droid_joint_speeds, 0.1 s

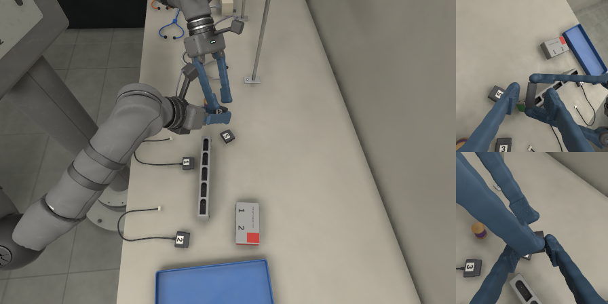R joints 48 27 -51 110 -151 81 -39, 568 32 961, 41 61 -68, 91 -29 29, 39. L joints 47 33 -42 116 -151 94 13, 566 58 989, 42 -52 -74, -39 -84 37, 38. Camera 679 -343 1499, -9 45 -89, 96 27 4

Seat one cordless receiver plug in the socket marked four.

[0.00, 0.00, 0.00, 0.00, 0.00, 0.00, 0.00, 0.77, -0.05, -0.04, -0.04, -0.03, -0.05, -0.07, 0.01, 0.69]
